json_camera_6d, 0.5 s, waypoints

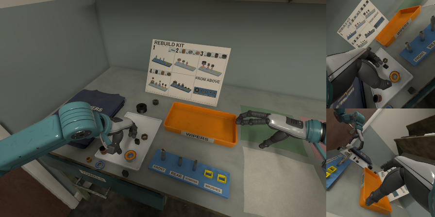R 296 84 520, -49 41 77, -69 -72 -5, 96, tips 15 -12 123, 21 106 124, 4 106 125. L -128 118 538, 0 75 66, -45 59 -67, 59, tips 15 -9 125, 21 -84 125, 4 -84 125. Base. Head 20 41. Camera 546, 0 -75 -66
{"right": {"position": [0.296, 0.084, 0.520], "rotation": [-0.537, 0.553, -0.637, -0.689, -0.723, -0.046], "gripper": 0.096, "thumb": [0.015, -0.012, 0.123], "index": [0.021, 0.106, 0.124], "middle": [0.004, 0.106, 0.125]}, "left": {"position": [-0.128, 0.118, 0.538], "rotation": [0.895, 0.292, -0.338, -0.447, 0.589, -0.673], "gripper": 0.059, "thumb": [0.015, -0.009, 0.125], "index": [0.021, -0.084, 0.125], "middle": [0.004, -0.084, 0.125]}, "base": [0.000, 0.000, 0.000], "head": [0.352, 0.720]}

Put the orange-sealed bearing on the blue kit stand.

{"right": {"position": [0.296, 0.084, 0.520], "rotation": [-0.537, 0.553, -0.637, -0.689, -0.723, -0.046], "gripper": 0.096, "thumb": [0.015, -0.012, 0.123], "index": [0.021, 0.106, 0.124], "middle": [0.004, 0.106, 0.125]}, "left": {"position": [-0.125, 0.157, 0.573], "rotation": [0.691, 0.475, -0.545, -0.723, 0.454, -0.520], "gripper": 0.056, "thumb": [0.015, -0.010, 0.125], "index": [0.021, -0.083, 0.125], "middle": [0.004, -0.083, 0.125]}, "base": [0.000, 0.000, 0.000], "head": [0.352, 0.720]}
